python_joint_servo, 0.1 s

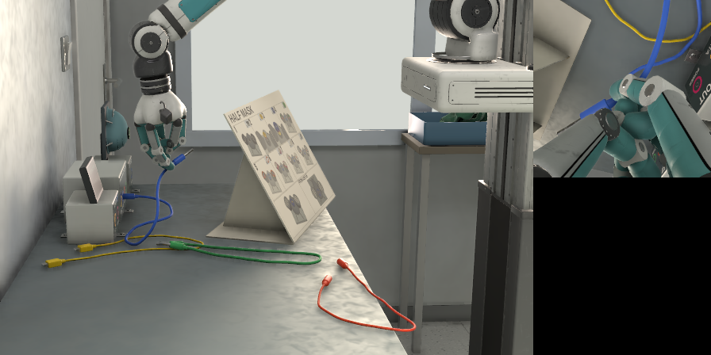R joints -8 56 72 -3 60 54, 681 76 151, -13 -7 -99, 72 -69 -5, 14, tips 0 31 91, 4 -9 144, 0 6 143, 7 -4 125, 18 4 107. Torso joints 850. Base. Camera 616 1827 515, -8 -97 -22, -100 8 1
arm.servo_j([-0.140, 0.984, 1.251, -0.055, 1.045, 0.937])
arm.gripper.move(0.014)
arm.move_thumb(0.000, 0.031, 0.091)
arm.move_index(0.004, -0.009, 0.144)
arm.move_middle(0.000, 0.006, 0.143)
arm.move_ring(0.007, -0.004, 0.125)
arm.move_little(0.018, 0.004, 0.107)
torso.move(0.850)
base.move(0.000, 0.000, 0.000)

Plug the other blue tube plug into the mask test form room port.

arm.servo_j([-0.066, 0.963, 1.316, -0.094, 0.980, 0.737])
arm.move_thumb(0.000, 0.027, 0.099)
arm.move_index(0.000, 0.000, 0.141)
arm.move_middle(0.000, -0.004, 0.138)
arm.move_ring(0.008, -0.012, 0.116)
arm.move_little(0.021, 0.007, 0.098)
